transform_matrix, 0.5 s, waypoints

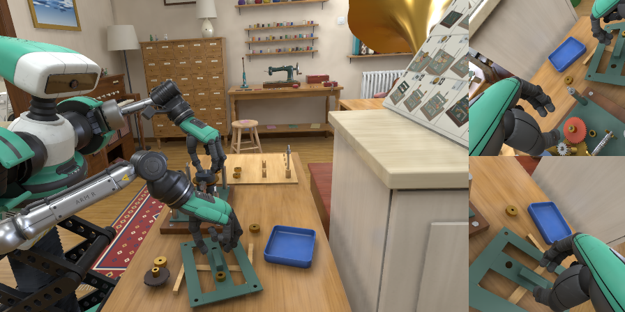R 594 -261 60, 0 0 -100, 95 31 0, 29, tips 15 25 125, 23 69 125, 6 69 126, -10 40 66, -21 39 60. L 549 -35 137, 3 1 -100, -94 35 -3, 26, tips 15 -26 124, 24 -67 125, 7 -67 125, -10 -40 66, -21 -39 59. Base. Camera 690 -790 435, -8 94 -33, 100 7 -6
right matrix: -0.310 0.951 0.000 0.594 0.951 0.310 -0.003 -0.261 -0.003 -0.001 -1.000 0.060; gripper: 0.029; thumb: 0.015 0.025 0.125; index: 0.023 0.069 0.125; middle: 0.006 0.069 0.126; ring: -0.010 0.040 0.066; little: -0.021 0.039 0.060
left matrix: -0.349 -0.937 0.034 0.549 -0.937 0.349 0.007 -0.035 -0.019 -0.029 -0.999 0.137; gripper: 0.026; thumb: 0.015 -0.026 0.124; index: 0.024 -0.067 0.125; middle: 0.007 -0.067 0.125; ring: -0.010 -0.040 0.066; little: -0.021 -0.039 0.059
base: 0.000 0.000 0.000

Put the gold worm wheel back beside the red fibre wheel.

right matrix: -0.309 0.951 0.000 0.594 0.951 0.309 -0.003 -0.261 -0.003 -0.001 -1.000 0.060; index: 0.023 0.069 0.126; ring: -0.010 0.040 0.065; little: -0.021 0.039 0.059
left matrix: -0.264 -0.964 0.018 0.543 -0.964 0.264 0.006 0.044 -0.011 -0.015 -1.000 0.151; thumb: 0.015 -0.027 0.124; middle: 0.007 -0.068 0.125; ring: -0.010 -0.040 0.065
